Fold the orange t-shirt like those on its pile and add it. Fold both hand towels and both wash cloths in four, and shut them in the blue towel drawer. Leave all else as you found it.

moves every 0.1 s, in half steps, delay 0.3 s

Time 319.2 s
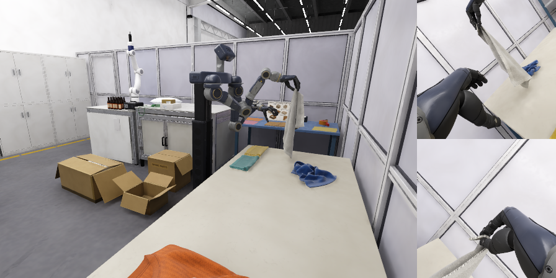C515 R648509634557582489582443496000t514537625i521551626m508550626r487547622l472549609e565546665 L629569709530577443464564568083t515502624i521404625m504404625r488403622l472403606e556591723

R496458500e500462500 L496460500e500460500
R497460499e500462500 L497460499e500460500
R497458499e500460500 L497458499e501460502
R496460500e500460500 L497460499e501460502
R495460498e500462500 L497460499e500460500
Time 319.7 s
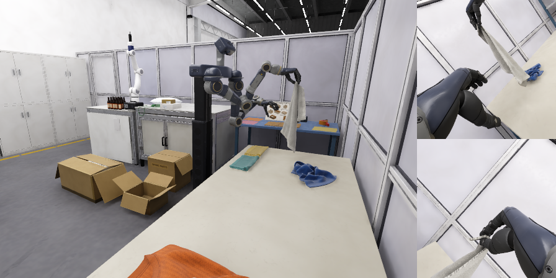C515 R648498634557582489582443496000t514537625i521551626m508550626r487547622l472549609e565535665 L629558709530577443464564568083t515502624i521404625m504404625r488403622l472403606e556580723

R495458498e499460498 L497458499e502460499
R496460497e499460498 L497460499e500458500
R497456499e502458499 L496456497e501458502
R496458500e500460500 L496458500e500460500
R496458500e500460500 L496460500e500460500
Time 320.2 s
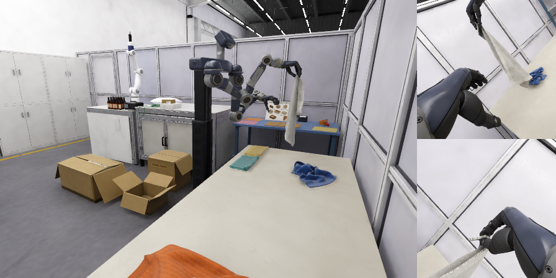C515 R648487633556582489582443496000t514537625i521551626m508550626r487547622l472549609e565524665 L629547709530577443464564568083t515502624i521404625m504404625r488403622l472403606e556568723

R497458499e500460500 L497460499e500460500
R496456497e502460499 L497458499e503460501
R496460497e499462498 L496458497e503460501
R495462498e500462500 L496460497e500460500
R495460498e500462500 L497460499e500460500
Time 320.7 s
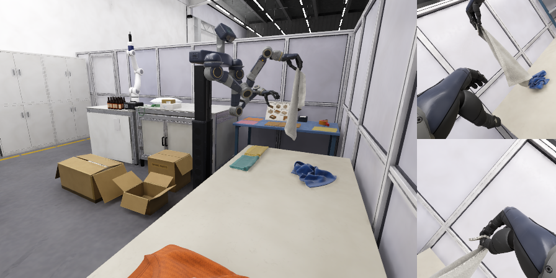C515 R648476634557582489582443496000t514537625i521551626m508550626r487547622l472549609e565512665 L629536709530577443464564568083t515502624i521404625m504404625r488403622l472403606e556557723

R496462500e499464498 L496464500e497460499
R496470500e496470500 L496470500e494460496
R496480500e496480500 L497480499e496472497
Re499492498 Le500488500
R496498497
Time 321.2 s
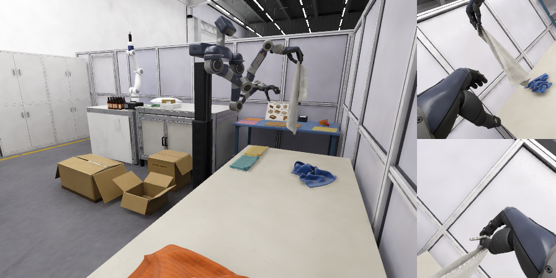C515 R648466634556582489582443496000t514537625i521551626m508550626r487547622l472549609e565503665 L629527709530577443464564568083t515502624i521404625m504404625r488403622l472403606e555547723

hold
hold
hold
hold
hold
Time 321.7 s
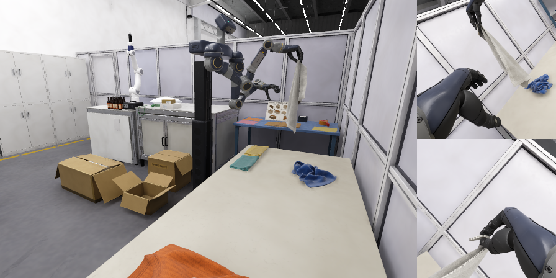C515 R648466634556582489582443496000t514537625i521551626m508550626r487547622l472549609e565502665 L629526709530577443464564568083t515502624i521404625m504404625r488403622l472403606e555545722

hold
hold
hold
hold
hold
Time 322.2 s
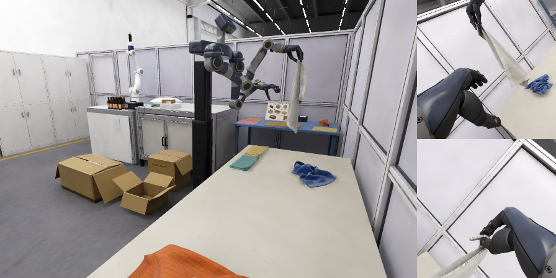C515 R648466634557582489582443496000t514537625i521551626m508550626r487547622l472549609e565502665 L629526709530577443464564568083t515502624i521404625m504404625r488403622l472403606e555545722

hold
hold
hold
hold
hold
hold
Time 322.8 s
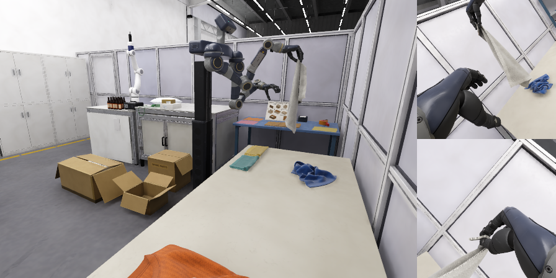C515 R648466634557582489582443496000t514537625i521551626m508550626r487547622l472549609e565502665 L629526709530577443464564568083t515502624i521404625m504404625r488403622l472403606e555545722

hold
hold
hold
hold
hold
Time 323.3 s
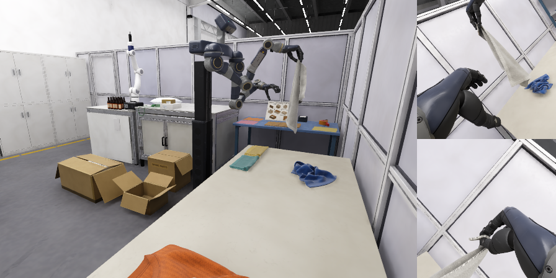C515 R648466634556582489582443496000t514537625i521551626m508550626r487547622l472549609e565502665 L629526709530577443464564568083t515502624i521404625m504404625r488403622l472403606e555545722

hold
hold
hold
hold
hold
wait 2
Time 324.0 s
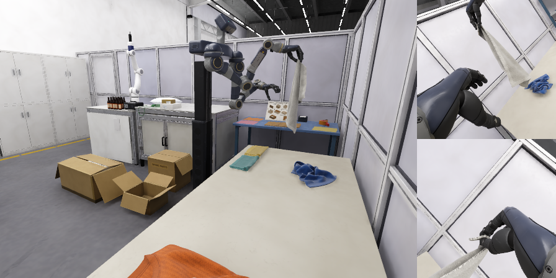C515 R648466634556582489582443496000t514537625i521551626m508550626r487547622l472549609e565502665 L629526709530577443464564568083t515502624i521404625m504404625r488403622l472403606e555545722

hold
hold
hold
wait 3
B500499500
B499495500
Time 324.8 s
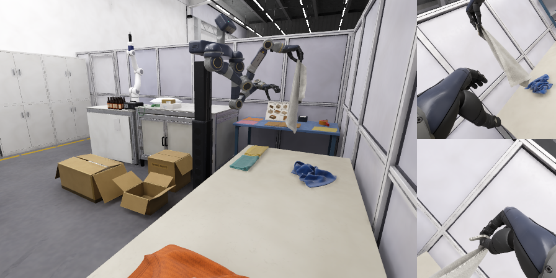C515 R648465634556582489582443496000t514537625i521551626m508550626r487547622l472549609e565502665 L629526709530577443464564568083t515502624i521404625m504404625r488403622l472403606e555545722

B497489500
B495483500
B494477499
B493471499
B491466499
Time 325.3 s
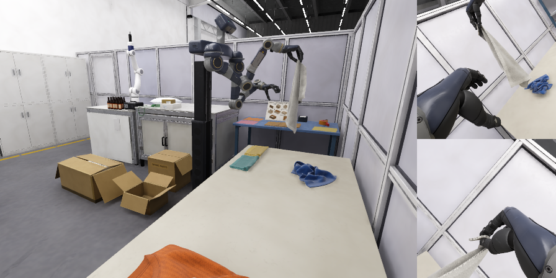C515 R647466632556582489582443497000t514537625i521551626m508550626r487547622l472549609e562502662 L628526707530577443464564568083t515502624i521404625m504404625r488403622l472403606e552545719

R496498497 B490461499
B489456499
B487451499
B486447499
B485443499
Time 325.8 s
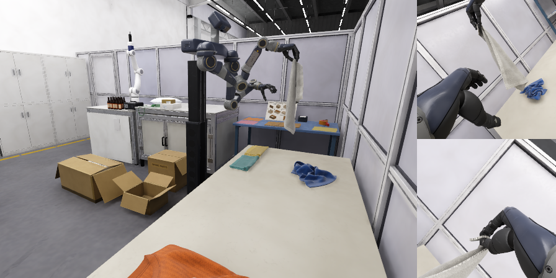C515 R633465617556582489582443496000t514537625i521551626m508550626r487547622l472549609e548502646 L615526692530577443465564568083t515502624i521404625m504404625r488403622l472403606e539545704

B484440499
B484437499
B483435499
B482432499
B482431498
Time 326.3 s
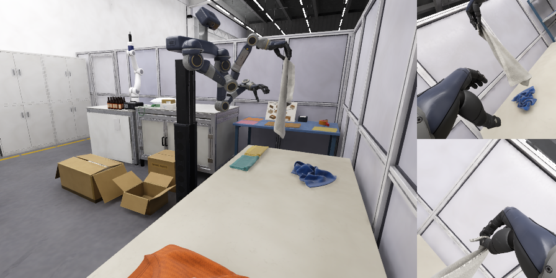C515 R612465592556582488582443496000t514537625i521551626m508550626r487547622l472549609e526502622 L594526668530577443465564568083t515502624i521404625m504404625r488403622l472403606e517545679

B482430498
B482430499
B482429499
B482430499
B482431499
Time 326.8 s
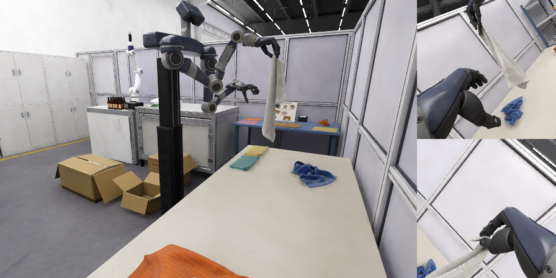C515 R586465563556582488582443495000t514537625i521551626m508550626r487547622l472549609e500502593 L568526638529577443465564569083t515502624i521404625m504404625r488403622l472403606e491545650

B482433498
B483435498
B484438499
B485441499
B485445499
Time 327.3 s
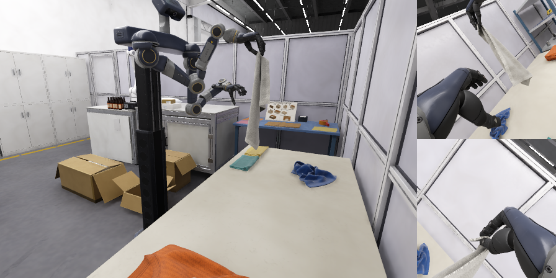C515 R559465533556582488582443495000t514537625i521551626m508550626r487547622l472549609e474502564 L542526608529577443466564569083t515502624i521404625m504404625r488403622l472403606e465545621

B486449499
B488453499
B489457499
B490462499
B492468500
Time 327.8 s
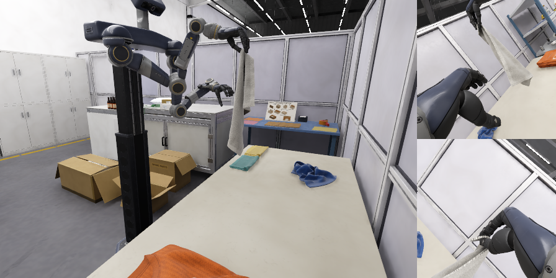C515 R537465509556582488582443495000t514537625i521551626m508550626r487547622l472549609e453502541 L520526585529577443466564569083t515502624i521404625m504404625r488403622l472403606e445545599

B493473500
B494479500
B496485499
B498491499
hold
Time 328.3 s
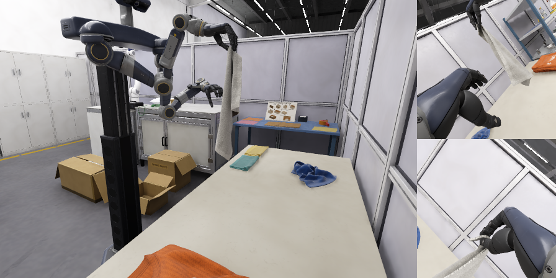C515 R525465496556582488582443494000t514537625i521551626m508550626r487547622l472549609e443502530 L508525571529577443466564569083t515502624i521404625m504404625r488403622l472403606e434545587

hold
hold
hold
hold
hold
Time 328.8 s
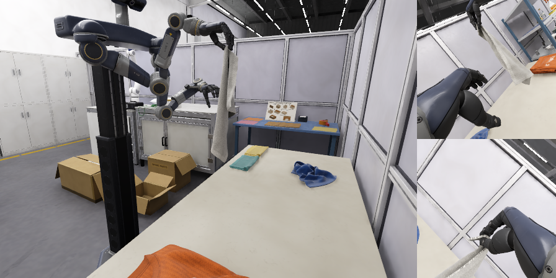C515 R522465493556582487582443494000t514537625i521551626m508550626r487547622l472549609e439502526 L505526568529577443466564569083t515502624i521404625m504404625r488403622l472403606e431545584

hold
hold
hold
hold
hold
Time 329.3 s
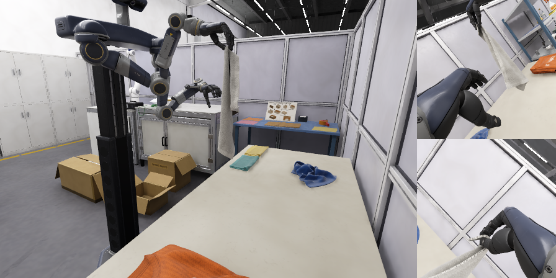C515 R522465493556582487582443494000t514537625i521551626m508550626r487547622l472549609e439502526 L505526568529577443466564569083t515502624i521404625m504404625r488403622l472403606e431545584

R482500480502498499500
R470502462502494499500
R465504453503492501500
R466504455504492500500
R467504456504494500500
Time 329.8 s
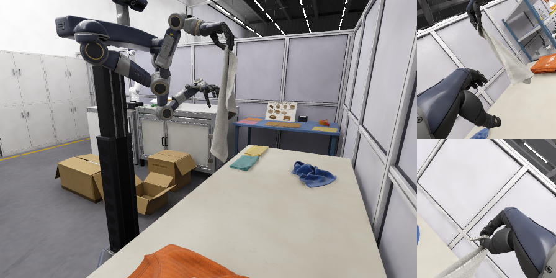C515 R520466490557582488582443495000t514537625i521551626m508550626r487547622l472549609e440502525 L505526568529577443466564569083t515502624i521404625m504404625r488403622l472403606e431545584

R468506458503494501500
R468504458503492501500e514492479
R467502456504492498500e515488481
R466504455504494498500
R466506455503494501500
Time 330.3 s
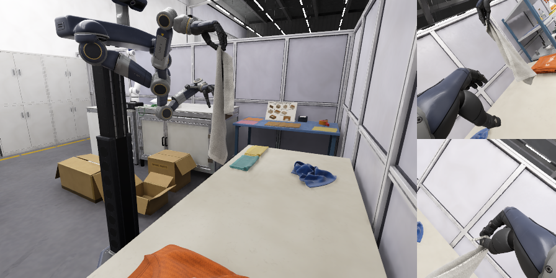C515 R512467479557582495582443499000t514537625i521551626m508550626r487547622l472549609e443501519 L505526568528577443466564569083t515502624i521404625m504404625r488403622l472403606e431545584

R467504456503492501500
R469504460503494501500
R479502475503496501500
hold
hold
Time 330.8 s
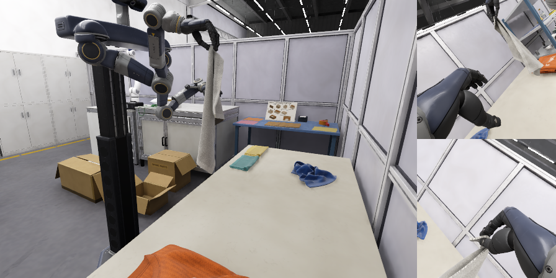C515 R504469467558582501582442503000t514537625i521551626m508550626r487547622l472549609e447499511 L505526568529577443466564569083t515502624i521404625m504404625r488403622l472403606e431545584

hold
hold
hold
hold
hold
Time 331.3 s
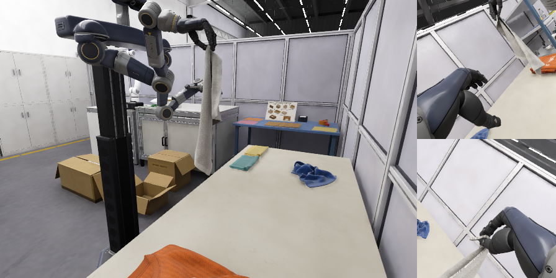C515 R503469465557582503582443504000t514537625i521551626m508550626r487547622l472549609e448498510 L505526568529577443466564569083t515502624i521404625m504404625r488403622l472403606e431545584

hold
hold
hold
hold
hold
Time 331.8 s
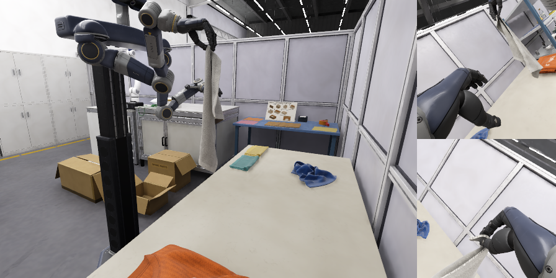C515 R503469465557582503582443504000t514537625i521551626m508550626r487547622l472549609e448498510 L505526568529577443466564569083t515502624i521404625m504404625r488403622l472403606e431545584

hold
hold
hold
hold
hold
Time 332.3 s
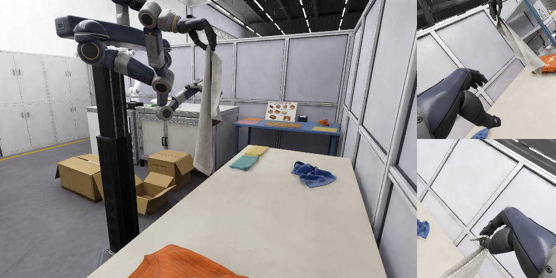C515 R503469465557582503582443504000t514537625i521551626m508550626r487547622l472549609e448498510 L505526568529577443466564569083t515502624i521404625m504404625r488403622l472403606e431545584

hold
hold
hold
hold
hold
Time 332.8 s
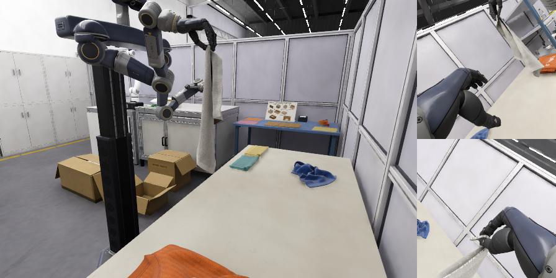C515 R503469465557582503582443504000t514537625i521551626m508550626r487547622l472549609e448498510 L505526568529577443466564569083t515502624i521404625m504404625r488403622l472403606e431545584

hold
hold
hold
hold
L503510476499502514500t500495500i500506500m500505500r500504500l500504502
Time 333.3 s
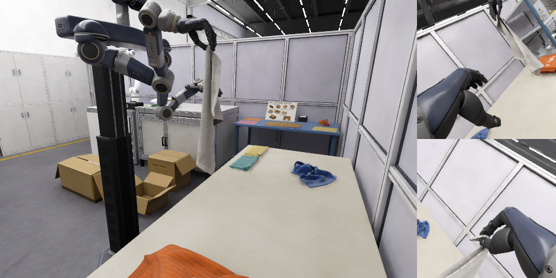C515 R503469465557582503582443504000t514537625i521551626m508550626r487547622l472549609e448498510 L505526568529577443466564569083t515502624i521404625m504404625r488403622l472403606e431545584

L511524453497506529500t500490500m500511500r500511500l500509503
L513528445496506534500t500495500i500506500m500505500l500504502
L514528447495506532500t500496500i500505500m500505500r500504500l501504501
L513528448495506532500t500497500i500503500m500501500r500502500
L511526449497506533500t501485500i500508501m500505500l500503501
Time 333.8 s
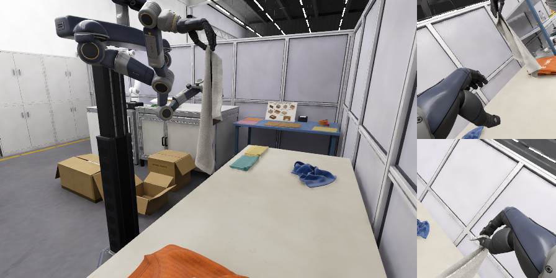C515 R503469465557582502582443504000t514537625i521551626m508550626r487547622l472549609e448498510 L507529562516579441459560569070t515495625i521410625m504411625r488411622l472409609e433545585

L509526450498506533500t500497500i500503500m500501500r500501500
L510526451495504532500t500487499i500508500m500505500
L510526451495504532500t499506500i500497500m500499500
L508528452497506531500m500499500
L507526453494502531500
